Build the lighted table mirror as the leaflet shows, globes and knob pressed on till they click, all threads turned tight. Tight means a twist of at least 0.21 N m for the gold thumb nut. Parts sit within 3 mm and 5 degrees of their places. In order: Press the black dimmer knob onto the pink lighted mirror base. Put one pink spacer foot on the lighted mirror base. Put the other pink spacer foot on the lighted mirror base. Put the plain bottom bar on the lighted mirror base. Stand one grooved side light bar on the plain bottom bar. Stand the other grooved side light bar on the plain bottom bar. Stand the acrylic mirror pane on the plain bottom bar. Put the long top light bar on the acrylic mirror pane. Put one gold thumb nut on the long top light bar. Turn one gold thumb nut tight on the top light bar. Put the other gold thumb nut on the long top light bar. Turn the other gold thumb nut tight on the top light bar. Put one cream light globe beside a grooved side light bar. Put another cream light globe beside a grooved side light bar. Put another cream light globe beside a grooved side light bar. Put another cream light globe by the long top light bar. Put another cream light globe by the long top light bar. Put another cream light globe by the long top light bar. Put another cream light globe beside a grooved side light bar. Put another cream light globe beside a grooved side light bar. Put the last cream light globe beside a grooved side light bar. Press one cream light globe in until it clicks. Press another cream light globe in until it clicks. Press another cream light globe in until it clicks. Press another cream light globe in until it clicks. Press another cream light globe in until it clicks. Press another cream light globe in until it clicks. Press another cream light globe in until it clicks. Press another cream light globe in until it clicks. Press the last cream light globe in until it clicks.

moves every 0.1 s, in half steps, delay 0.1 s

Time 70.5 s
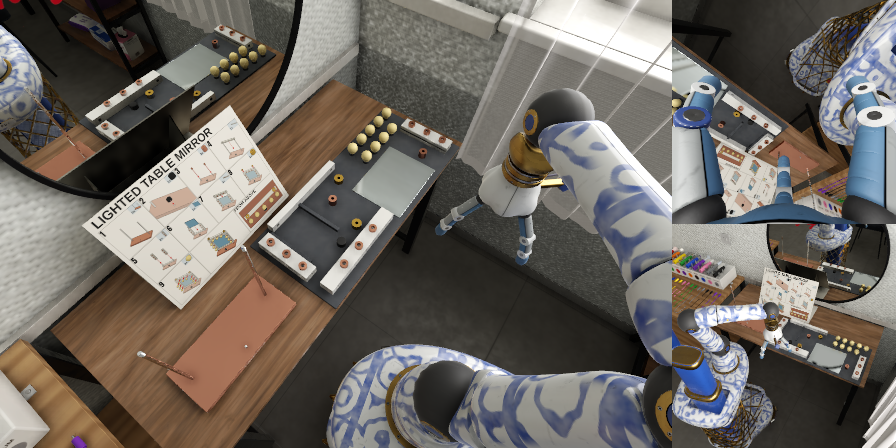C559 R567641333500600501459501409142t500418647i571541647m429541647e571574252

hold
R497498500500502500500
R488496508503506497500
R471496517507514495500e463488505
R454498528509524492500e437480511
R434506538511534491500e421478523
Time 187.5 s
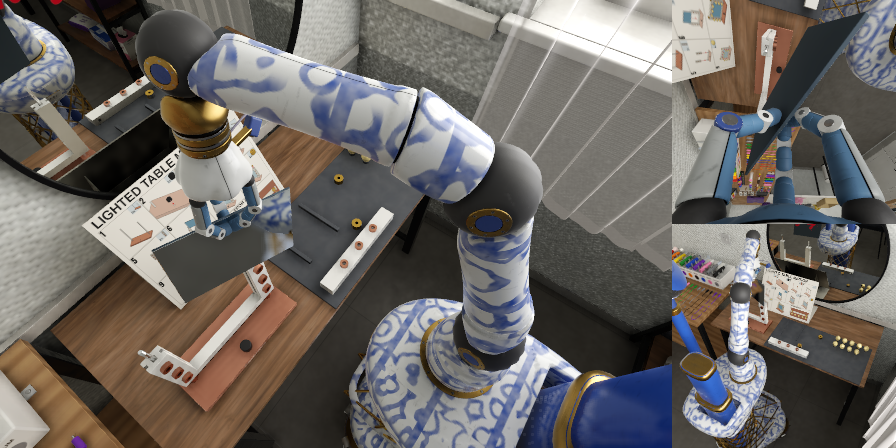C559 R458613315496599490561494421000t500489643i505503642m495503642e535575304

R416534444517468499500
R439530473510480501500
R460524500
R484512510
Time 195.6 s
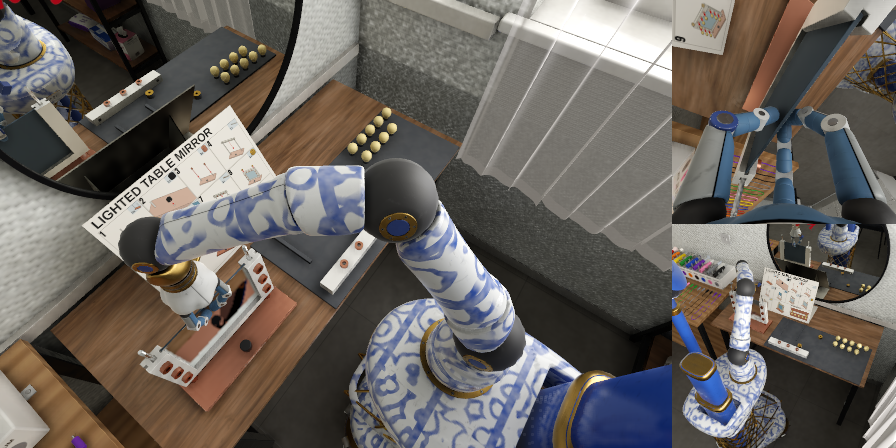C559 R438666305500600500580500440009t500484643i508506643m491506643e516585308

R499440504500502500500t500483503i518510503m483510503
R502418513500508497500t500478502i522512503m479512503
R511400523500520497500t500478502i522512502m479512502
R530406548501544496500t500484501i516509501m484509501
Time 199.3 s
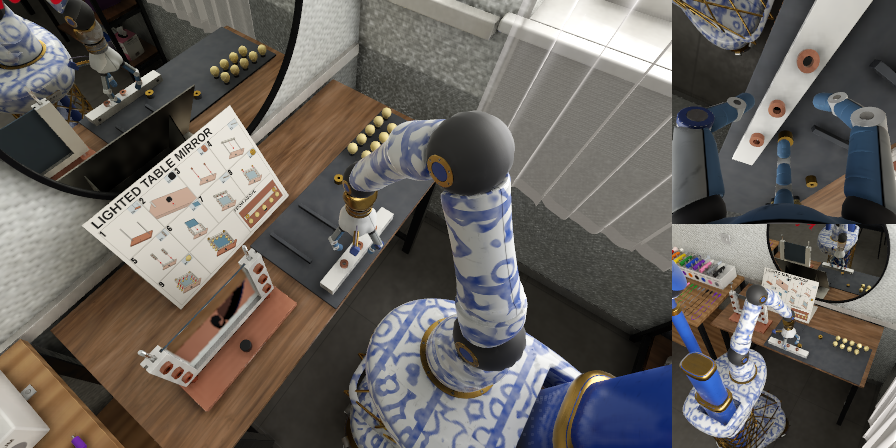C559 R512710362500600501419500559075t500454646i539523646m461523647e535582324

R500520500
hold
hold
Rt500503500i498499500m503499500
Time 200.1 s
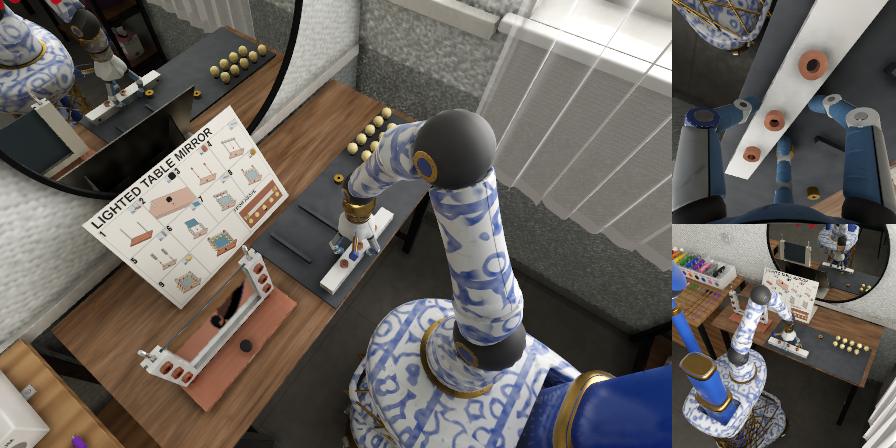C559 R511713362500600501419499559059t500463647i533519647m468519647e534583325

Rt500504498i495497498m505496497
Rt500512495i486491494m514490493
Rt500521492i478485489m522485488
Rt500521492
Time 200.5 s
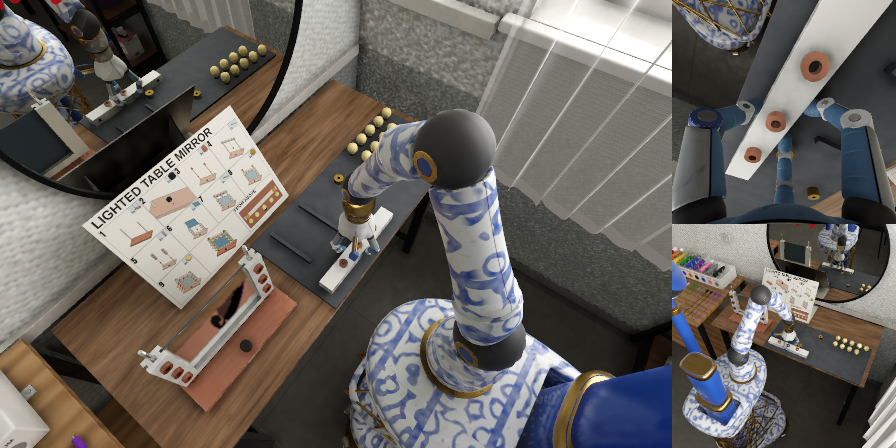C559 R511713362500600501419499559044t500465646i523516644m478516644e534583325

Rt500526491i483485492m517484492
Rt500527490i489484493m510485494
Rt500525491i491484494m508484495
Rt500524491i492482493m507483494
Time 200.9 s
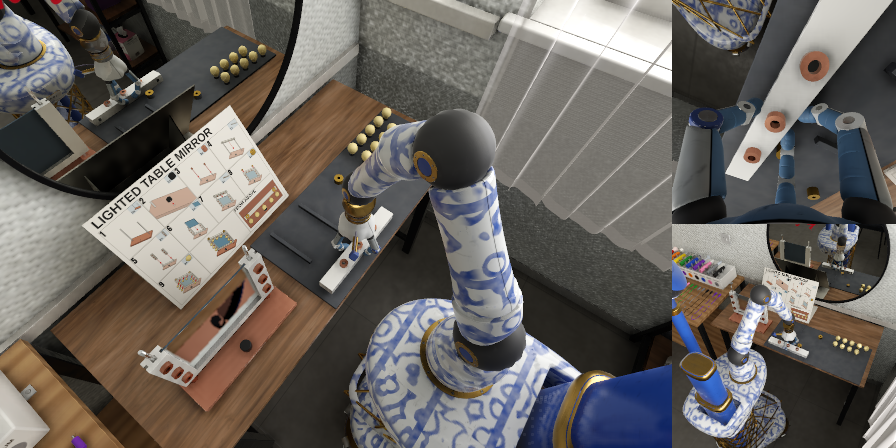C559 R511713362500600501419499559038t500466646i518516643m483515643e534583325

R500496500
R500488500i493482494m506482494
R500474500
R494460500501496498500t500525491i494481494m505482494
R487446499503490497500
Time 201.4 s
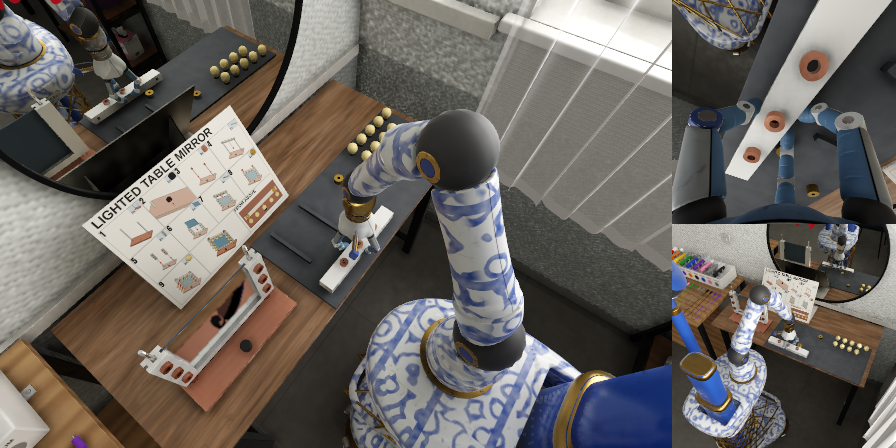C559 R511711362500600501419499559038t500465646i518515644m483515643e535582324

R469430499505474491500i496481494m504481495
R450416499507458483500
R435404501514446475500t500526490i497481494m503481495
R426394502522440472500
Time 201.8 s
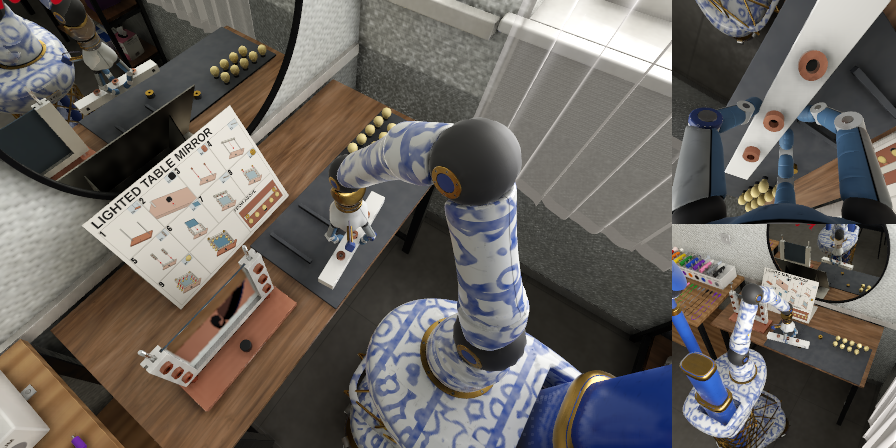C559 R506697362506600506410503544038t500464647i518514644m483514644e537577315

R424390502529440473500i498481495m501481495
R421390502534442474500
R418392500538444475500
R416394495540446479500
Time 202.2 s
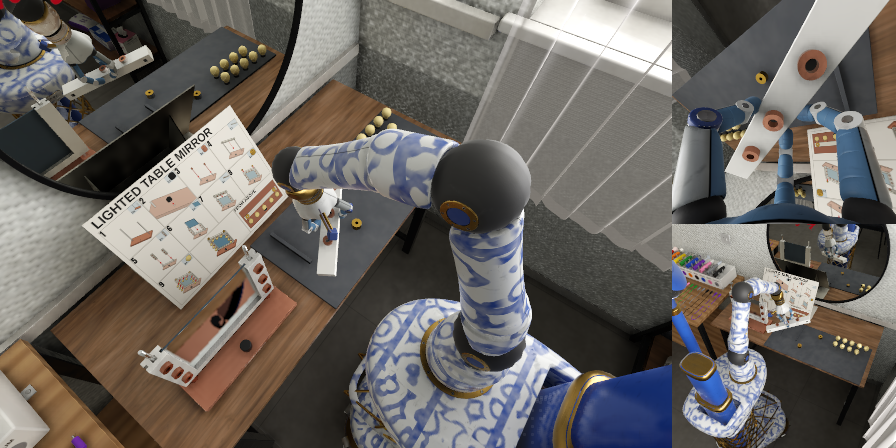C559 R491674364518594530402517506038t500463647i518513644m482513644e536575305

R413396487541448483500
R412400481544450486500
R412402473545450489500
R411406465543450490500
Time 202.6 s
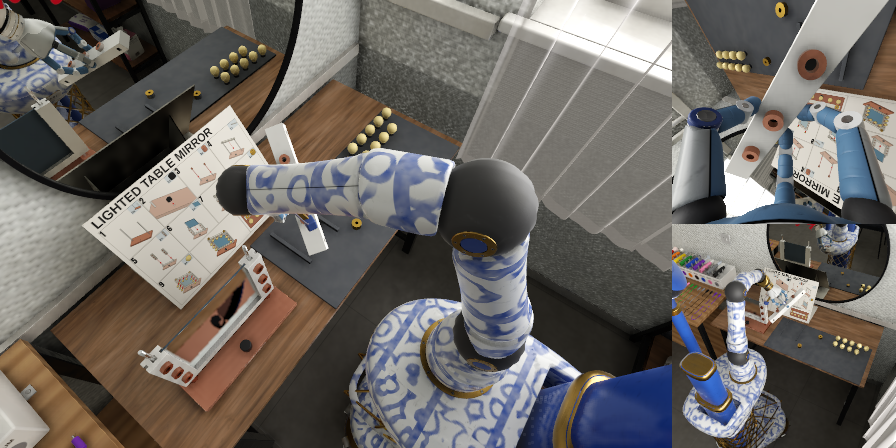C559 R473652362513577562408533478038t500463647i518513644m482513644e535574298

R416414453543450490500
R423422443545450489500
R436434433546452484500
R447448427547452480500
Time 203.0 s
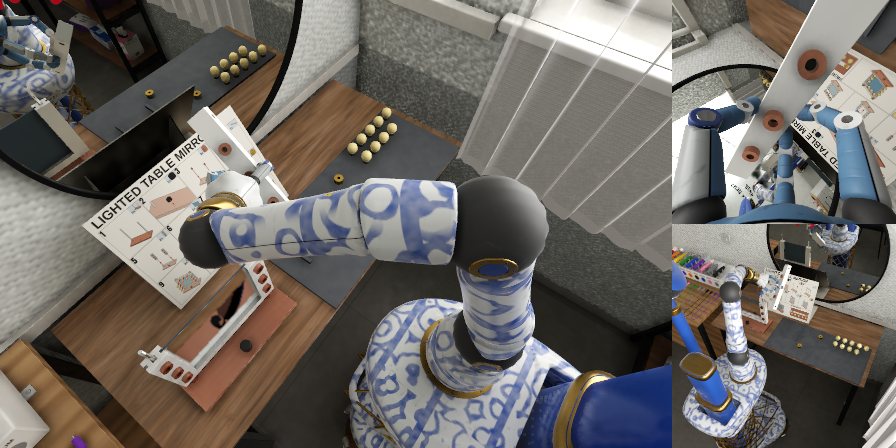C559 R453630352489550586425552459038t500463647i518513644m482513644e536573291

R458468423547452477500
R468486418548454476500
R481504416549456471500t500528489i499482495
R489520416548456470500
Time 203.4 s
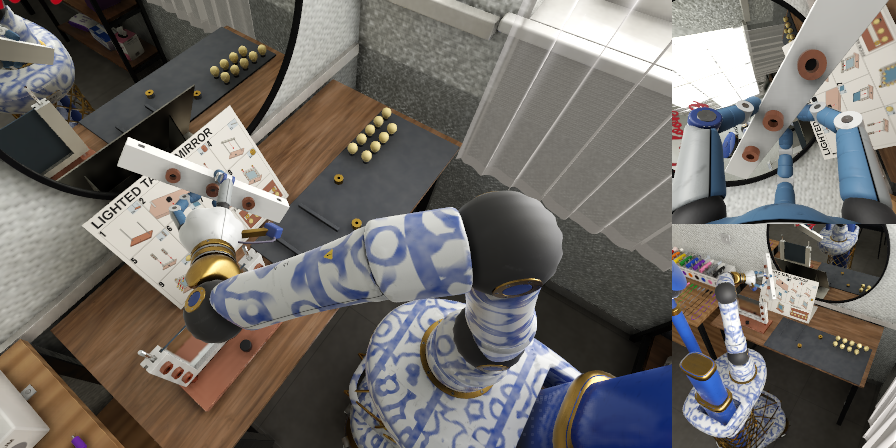C559 R445624338468527591447574460038t500463647i518513644m482513644e537572288

R497534415546454469500
R503542415546454469500
R505548416544454472500
R502550419538456475500
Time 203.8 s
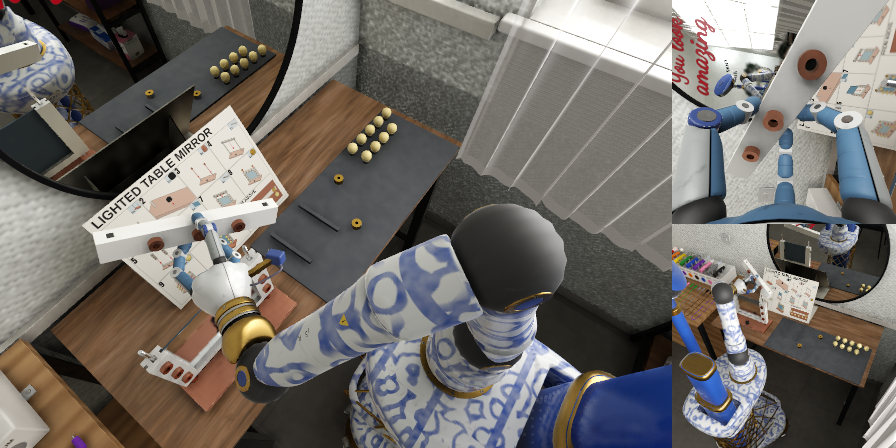C559 R443631317440504580480596480038t500463647i518513644m482513644e535573283

R499548432531460480500
R494542449525468484500
R488536474514480491500
R486528495507490495500
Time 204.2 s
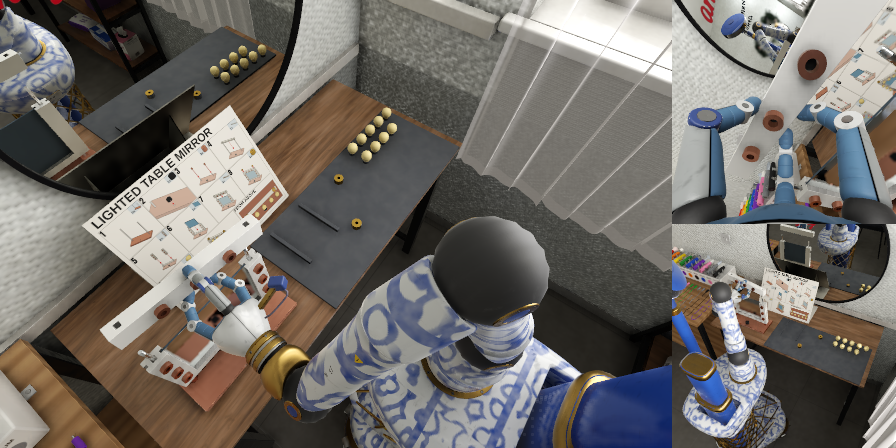C559 R441640303421498562497600499038t500463647i518513644m482513644e530575282

R489516504
hold
Rm500482496
hold
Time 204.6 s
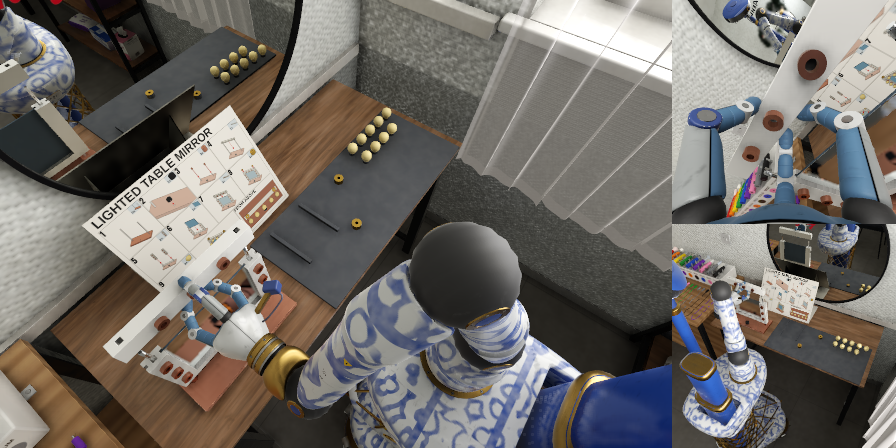C559 R439643303420498560498600500038t500463647i518513644m482513644e528576282

R500502503500498500500
R502514501502498501500e481508507
R503524500505498504500
R500526500505498504500
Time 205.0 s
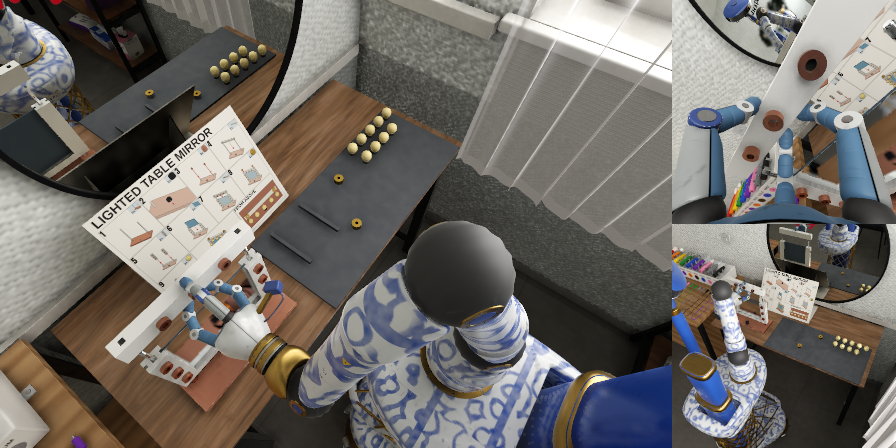C559 R439646303419496559497600501038t500463647i518513644m482513644e524577283

R500520500
R500516500
R500514500
hold
